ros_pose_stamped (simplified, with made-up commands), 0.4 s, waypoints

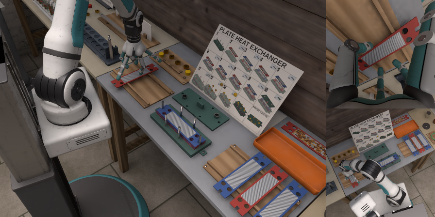R 406 320 70, 0 0 -100, -20 98 0, 68, tips 0 -42 147, 113 -37 129, 24 34 147, -25 34 147, -113 -36 129. Base. Camera 50 -701 886, 31 63 -71, 90 -43 2
pose: {position: {x: 0.4058, y: 0.3200, z: 0.0700}, orientation: {x: 0.102, y: -0.995, z: 0.002, w: 0.002}}
gripper: {position: 0.0680}
thumb: {thumb_x: 0.0000, thumb_y: -0.0423, thumb_z: 0.1471}
index: {index_x: 0.1133, index_y: -0.0368, index_z: 0.1288}
middle: {middle_x: 0.0244, middle_y: 0.0340, middle_z: 0.1469}
ring: {ring_x: -0.0249, ring_y: 0.0336, ring_z: 0.1470}
little: {little_x: -0.1130, little_y: -0.0362, little_z: 0.1288}
base: {forward: 0.0000, left: 0.0000, turn_left: 0.000}

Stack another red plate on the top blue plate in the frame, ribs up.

pose: {position: {x: 0.4035, y: 0.3283, z: 0.0267}, orientation: {x: 0.105, y: -0.994, z: 0.000, w: 0.001}}
gripper: {position: 0.0673}
thumb: {thumb_x: 0.0000, thumb_y: -0.0424, thumb_z: 0.1471}
index: {index_x: 0.1137, index_y: -0.0365, index_z: 0.1283}
middle: {middle_x: 0.0247, middle_y: 0.0334, middle_z: 0.1469}
ring: {ring_x: -0.0249, ring_y: 0.0335, ring_z: 0.1471}
little: {little_x: -0.1132, little_y: -0.0362, little_z: 0.1287}
base: {forward: 0.0000, left: -0.0001, turn_left: 0.000}
